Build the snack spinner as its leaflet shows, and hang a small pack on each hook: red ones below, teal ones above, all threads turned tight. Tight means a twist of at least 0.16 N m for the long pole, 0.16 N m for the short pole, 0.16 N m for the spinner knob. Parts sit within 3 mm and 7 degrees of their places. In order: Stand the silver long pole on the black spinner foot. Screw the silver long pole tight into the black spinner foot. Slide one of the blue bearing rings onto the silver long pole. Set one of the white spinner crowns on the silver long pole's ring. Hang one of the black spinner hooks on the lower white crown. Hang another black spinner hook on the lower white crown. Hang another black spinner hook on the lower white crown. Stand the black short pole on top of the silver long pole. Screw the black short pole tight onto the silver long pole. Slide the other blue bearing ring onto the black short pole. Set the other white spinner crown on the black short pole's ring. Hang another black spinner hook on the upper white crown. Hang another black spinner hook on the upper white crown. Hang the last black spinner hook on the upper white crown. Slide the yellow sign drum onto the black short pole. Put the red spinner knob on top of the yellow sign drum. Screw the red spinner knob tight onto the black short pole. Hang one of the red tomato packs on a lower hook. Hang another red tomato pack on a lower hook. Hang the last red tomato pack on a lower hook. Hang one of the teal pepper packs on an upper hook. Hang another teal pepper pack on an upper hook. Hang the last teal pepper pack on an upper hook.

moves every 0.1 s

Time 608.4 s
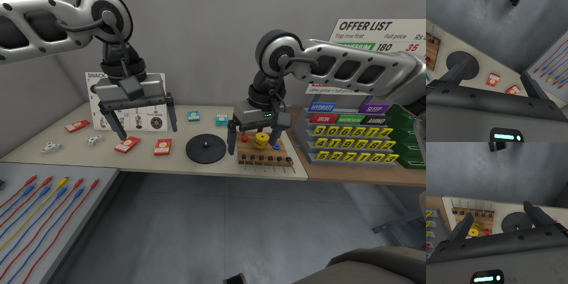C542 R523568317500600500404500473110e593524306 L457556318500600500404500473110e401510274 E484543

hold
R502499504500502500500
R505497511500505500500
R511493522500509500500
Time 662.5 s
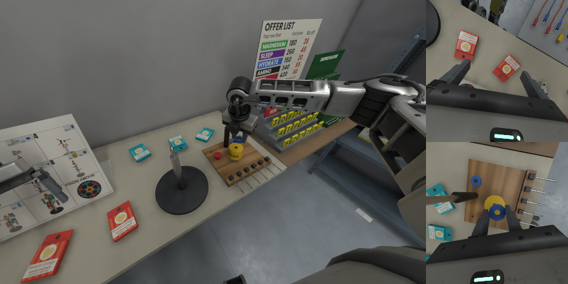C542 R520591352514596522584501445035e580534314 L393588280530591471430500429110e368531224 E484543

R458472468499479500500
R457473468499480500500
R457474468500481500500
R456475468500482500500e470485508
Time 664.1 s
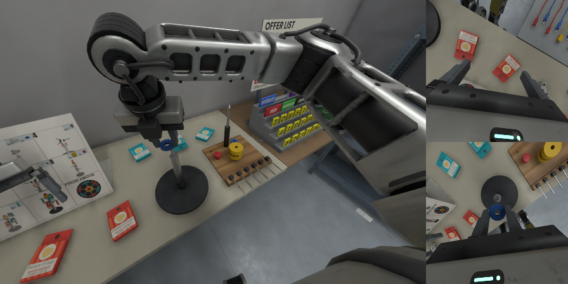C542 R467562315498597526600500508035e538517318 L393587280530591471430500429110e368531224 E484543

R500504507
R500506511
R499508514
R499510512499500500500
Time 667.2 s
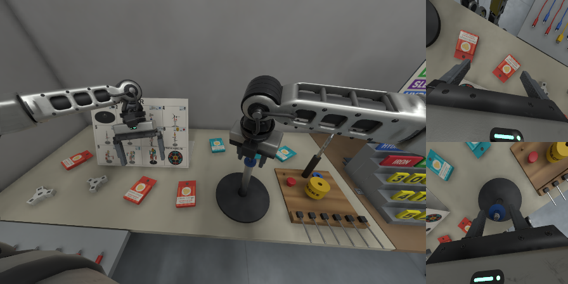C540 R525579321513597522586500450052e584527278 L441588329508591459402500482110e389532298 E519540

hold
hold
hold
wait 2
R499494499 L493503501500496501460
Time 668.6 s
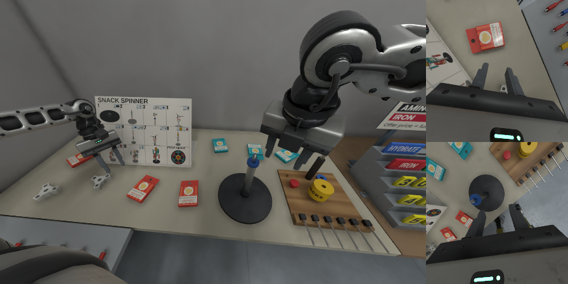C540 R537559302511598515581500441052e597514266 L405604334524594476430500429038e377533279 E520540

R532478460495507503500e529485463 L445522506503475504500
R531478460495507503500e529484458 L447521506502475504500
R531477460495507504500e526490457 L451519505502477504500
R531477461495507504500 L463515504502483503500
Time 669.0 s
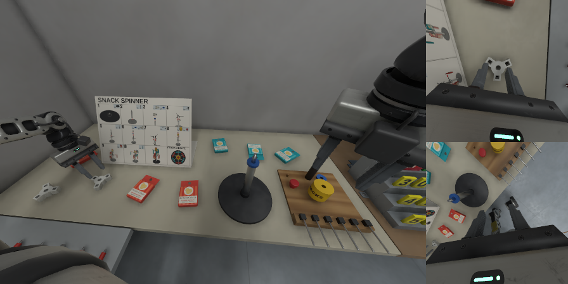C540 R551549284507599508574501433052e610509247 L381613336525596489461499408038e375534276 E520540

R531478461495507503500e522497453 L477509502501490502500
R531479462495507503500e517495451 L490504502
R528480464496506503500e514501455 L498501500500499501500
R521485473497504503500
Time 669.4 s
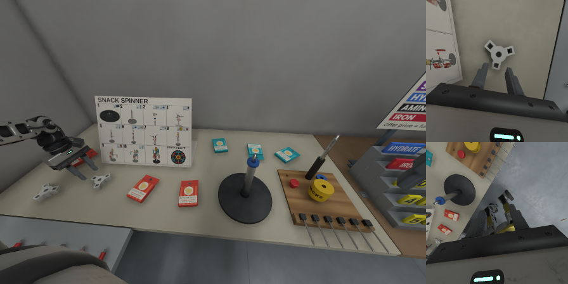C540 R564539268502600502567500425052e618508227 L375616337525597492470499405038e376534277 E520540

R513490483497503502500
R506495493 L500501501
hold
hold
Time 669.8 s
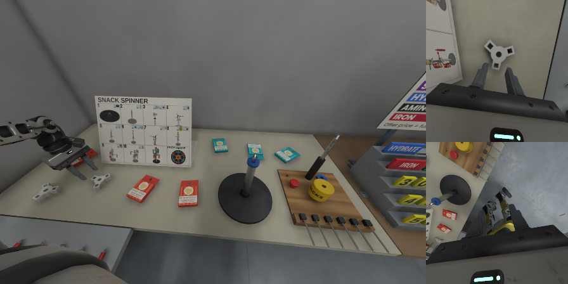C540 R568536263500600500565500424052e620509222 L375616337524597492470499405038e376534277 E520540

hold
L501504500
L501510500
L501517501
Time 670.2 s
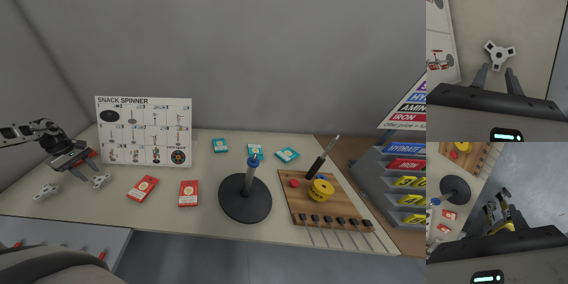C540 R568536263500600500565499424052e619509222 L375619337524597492470499405038e376534278 E520540

L501521501501501499500
L501517500
L500509500
L500504500
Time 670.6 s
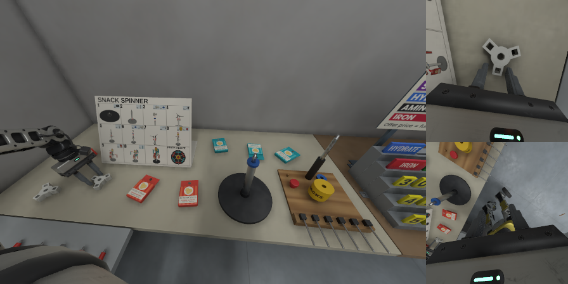C540 R568536263500600500565499424052e619509222 L375625337525597492469500405038e377536281 E520540

hold
hold
L500500500500500500462
hold
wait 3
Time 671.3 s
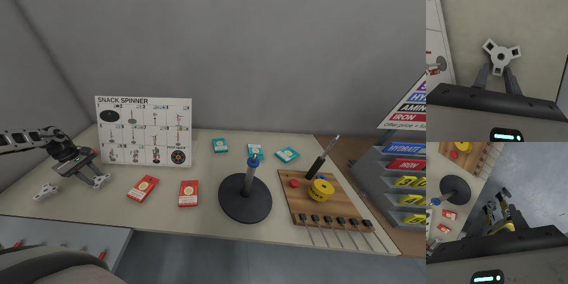C540 R568536263500600500565499424052e619509222 L375625337525597492469501405020e377536281 E520540

hold
hold
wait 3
L501494500
L505487499
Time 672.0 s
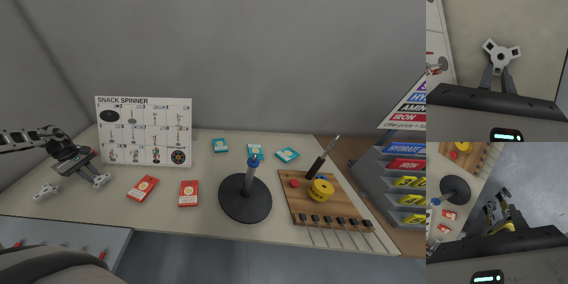C540 R568536263500600499565499424052e619509222 L376623337525597492469500405019e377536280 E520540

L520482498
L537478497
L548476496499499500500
L553476495
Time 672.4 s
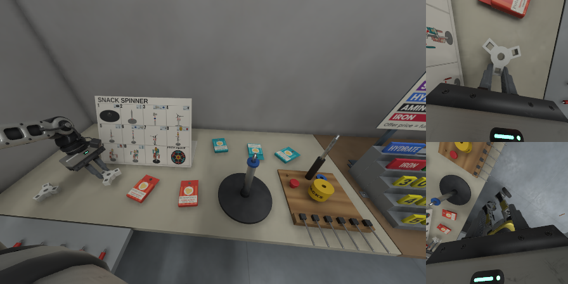C540 R568536263500600499565499424052e619509222 L393614336524597492470500405019e374533274 E520540

L555477495
L555477494
L556477495
L556476495
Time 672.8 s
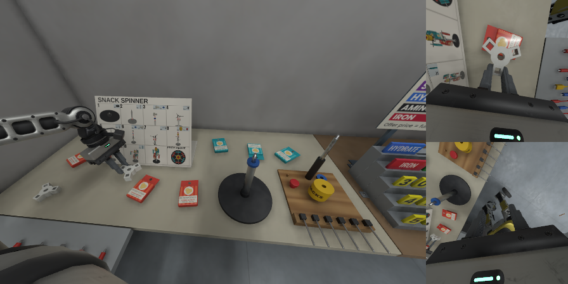C540 R568536263500600499565499424052e619509222 L418603333524597492470500405019e374532273 E520540

L555476495500499500500
L555477495
L555477495
Re500500500 L555477495e514498528
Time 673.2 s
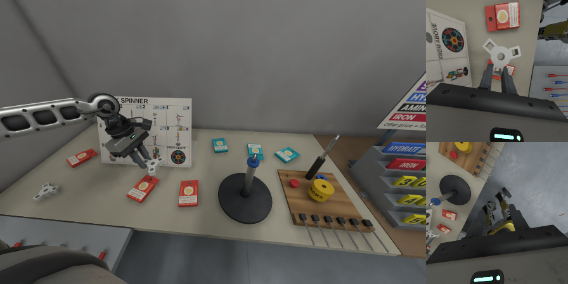C540 R568536263500600499565499424052e619509222 L442593331524597493471500404019e378533282 E520540

L555476495
L555476495500499499500
L555477494
L555476495
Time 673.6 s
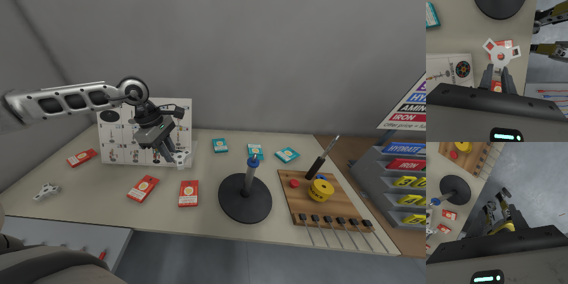C540 R568536263500600500565499424052e620509222 L467582328525597493472500404019e388531297 E520540

L555477495
L555477495e540488534
L555476495500499500500e543485531
L554476495e546484527
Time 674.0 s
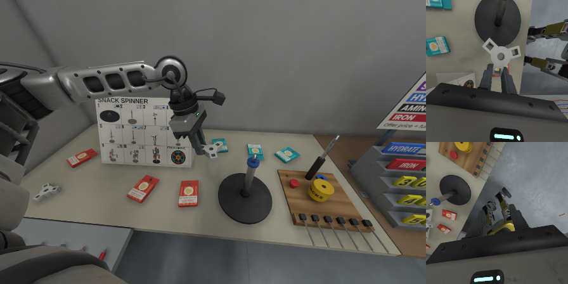C540 R568536263500600500565499424052e619509222 L491572326524597493472500404019e405526312 E520540

L553477495
L548479495
L535485496
L522491498
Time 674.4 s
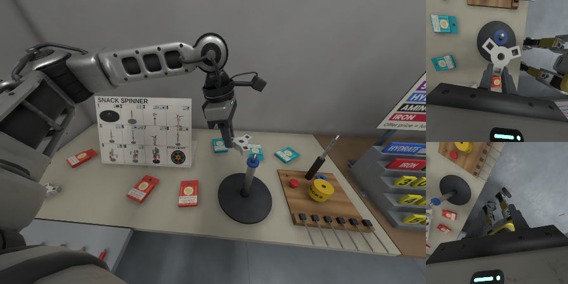C540 R568536263500600500565499424052e619509222 L510564324524597493473500404019e424521320 E520540

L510496500
hold
L500500500
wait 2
L502501499
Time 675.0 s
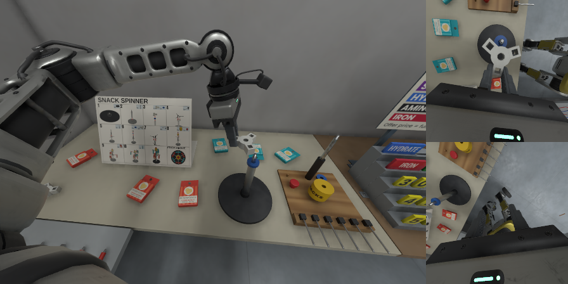C540 R568536263500600500565499424052e619509222 L512563324525597493473500404019e427520321 E520540

L506502498
L512505497500499500500
L516507496
L515508496
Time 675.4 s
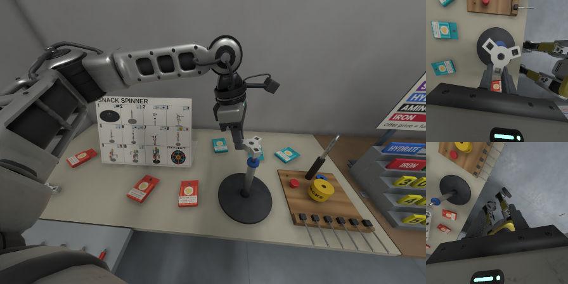C540 R568536263500600500565499424052e619509222 L516565323525597493473500404019e431520322 E520540

L512508497500500499500
L506510498
L502511499
L500511499
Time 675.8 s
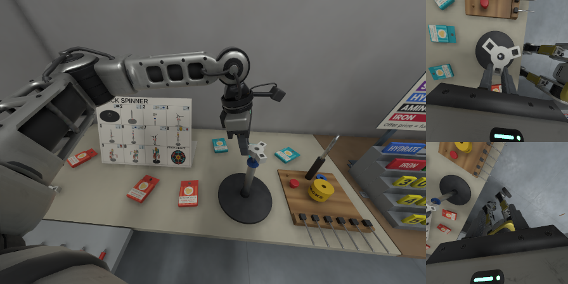C540 R568536263500600500565499424052e619509222 L520570322525596493473500404019e434522322 E520540

L500512500
L500513500
L500513500
L500510500
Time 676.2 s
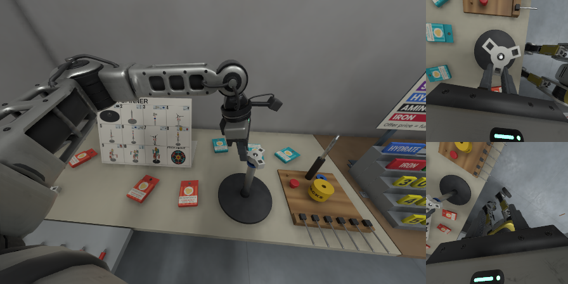C540 R568536263500600500565499424052e619509222 L520575322525596493473500404019e434525323 E520540

L500506500e500500500
L500503500e500499500
Le501499500
hold
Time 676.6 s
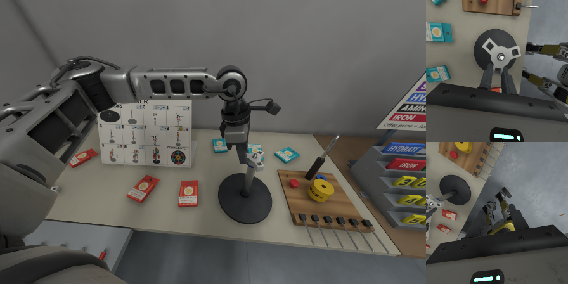C540 R568537263500600500565499424052e620510222 L520577322525596493473500404019e433525323 E520540

hold
L500500500500500500517
hold
hold
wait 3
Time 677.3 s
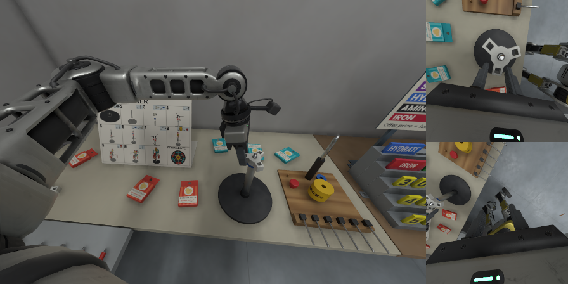C540 R568537263500600500565499424052e619510222 L520577322525596493473500404036e433525323 E520540

R500507503500498500478 L498494500
R500516507501495500500 L494489501500499500500
R500529513501492500500 L483486506500495501500
R500540519500488500500 L471485511500491503500
